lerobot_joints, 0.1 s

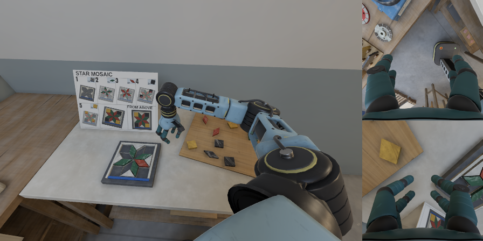R joints 50 56 -52 102 70 -97 -50, 470 -284 936, 0 1 -100, 3 100 1, 33, tips 18 -25 131, 19 24 131, -19 25 131, -19 -25 131. L joints 25 112 -10 110 -66 98 -75, 353 441 1158, 0 0 -100, 0 -100 0, 112, tips 19 66 131, 19 -66 131, -19 -66 131, -19 66 131. Torso joints 738. Base. Head -40 44. Camera 116 -52 1442, 55 -46 -70, -64 -77 0
{"right_j1.pos": 50.1, "right_j2.pos": 56.2, "right_j3.pos": -52.3, "right_j4.pos": 102.4, "right_j5.pos": 70.3, "right_j6.pos": -96.7, "right_j7.pos": -50.2, "right_grip.pos": 29, "right_thumb_x.pos": 18.4, "right_thumb_y.pos": -24.6, "right_thumb_z.pos": 131.1, "right_index_x.pos": 18.6, "right_index_y.pos": 24.2, "right_index_z.pos": 131.3, "right_middle_x.pos": -18.6, "right_middle_y.pos": 24.6, "right_middle_z.pos": 131.0, "right_ring_x.pos": -18.6, "right_ring_y.pos": -24.6, "right_ring_z.pos": 131.1, "left_j1.pos": 24.9, "left_j2.pos": 111.8, "left_j3.pos": -10.0, "left_j4.pos": 109.7, "left_j5.pos": -65.6, "left_j6.pos": 97.9, "left_j7.pos": -75.2, "left_grip.pos": 100, "left_thumb_x.pos": 18.6, "left_thumb_y.pos": 66.1, "left_thumb_z.pos": 131.0, "left_index_x.pos": 18.6, "left_index_y.pos": -66.1, "left_index_z.pos": 131.0, "left_middle_x.pos": -18.6, "left_middle_y.pos": -66.1, "left_middle_z.pos": 131.0, "left_ring_x.pos": -18.6, "left_ring_y.pos": 66.1, "left_ring_z.pos": 131.0, "t1.pos": 738.0, "forward.pos": 0.0, "left.pos": 0.0, "turn_left.pos": 0.0, "pan.pos": -39.7, "tilt.pos": 44.1}

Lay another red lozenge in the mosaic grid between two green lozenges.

{"right_j1.pos": 48.3, "right_j2.pos": 62.1, "right_j3.pos": -49.4, "right_j4.pos": 97.7, "right_j5.pos": 72.5, "right_j6.pos": -94.8, "right_j7.pos": -49.9, "right_grip.pos": 29, "right_thumb_x.pos": 18.2, "right_thumb_y.pos": -24.6, "right_thumb_z.pos": 131.3, "right_index_x.pos": 18.6, "right_index_y.pos": 25.0, "right_index_z.pos": 131.8, "right_middle_x.pos": -18.6, "right_middle_y.pos": 24.5, "right_middle_z.pos": 131.0, "right_ring_x.pos": -18.6, "right_ring_y.pos": -24.6, "right_ring_z.pos": 131.0, "left_j1.pos": 24.8, "left_j2.pos": 111.8, "left_j3.pos": -10.0, "left_j4.pos": 109.8, "left_j5.pos": -65.7, "left_j6.pos": 97.9, "left_j7.pos": -75.2, "left_grip.pos": 100, "left_thumb_x.pos": 18.6, "left_thumb_y.pos": 66.1, "left_thumb_z.pos": 131.0, "left_index_x.pos": 18.6, "left_index_y.pos": -66.1, "left_index_z.pos": 131.0, "left_middle_x.pos": -18.6, "left_middle_y.pos": -66.1, "left_middle_z.pos": 131.0, "left_ring_x.pos": -18.6, "left_ring_y.pos": 66.1, "left_ring_z.pos": 131.0, "t1.pos": 738.0, "forward.pos": 0.0, "left.pos": 0.1, "turn_left.pos": 0.0, "pan.pos": -39.7, "tilt.pos": 44.1}
